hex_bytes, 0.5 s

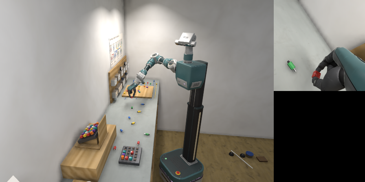R -55 763 1686, 0 100 0, -94 0 -35, 4, tips 16 33 124, 16 60 126, 7 45 63, -10 42 56, -22 41 51. Base. Camera 866, 0 39 92, 100 0 0

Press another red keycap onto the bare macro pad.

DB09F87FD80C7FB52EFFF800800800800800800800800800800800800800800800800800800
